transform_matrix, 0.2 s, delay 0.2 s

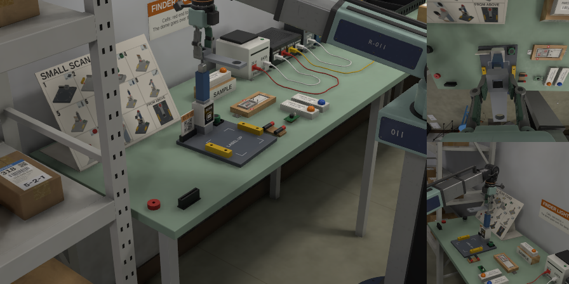R 234 -652 277, 1 0 -100, -100 -5 -1, 37. Base. Camera 1519 478 926, -66 -57 -49, -64 76 -1
matrix: 0.055 -0.998 0.009 0.234 -0.998 -0.055 -0.002 -0.652 0.003 -0.008 -1.000 0.277; gripper: 0.037
base: 0.000 0.000 0.000

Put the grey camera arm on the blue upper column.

matrix: 0.056 -0.998 0.009 0.235 -0.998 -0.056 -0.002 -0.654 0.002 -0.009 -1.000 0.266; gripper: 0.000
